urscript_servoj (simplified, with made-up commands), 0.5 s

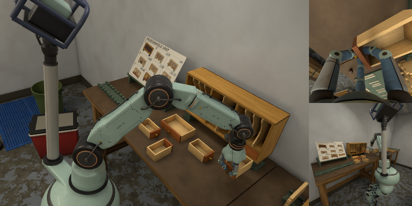R joints 49 31 80 10 61 17, 373 -431 110, 5 -1 -100, 34 -94 3, 10, tips 0 -11 146, 12 7 146, -12 7 146. Torso joints 230. Base. Camera -406 -638 943, 63 53 -57, 68 -74 6
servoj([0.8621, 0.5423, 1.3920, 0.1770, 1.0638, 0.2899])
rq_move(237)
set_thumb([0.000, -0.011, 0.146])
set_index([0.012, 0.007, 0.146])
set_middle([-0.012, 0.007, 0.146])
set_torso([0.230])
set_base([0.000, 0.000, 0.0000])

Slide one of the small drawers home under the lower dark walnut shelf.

servoj([0.8632, 0.5412, 1.3934, 0.1785, 1.0623, 0.2879])
rq_move(255)
set_thumb([0.000, 0.006, 0.136])
set_index([-0.010, -0.006, 0.131])
set_middle([0.010, -0.003, 0.132])
set_base([0.015, 0.075, 0.0023])
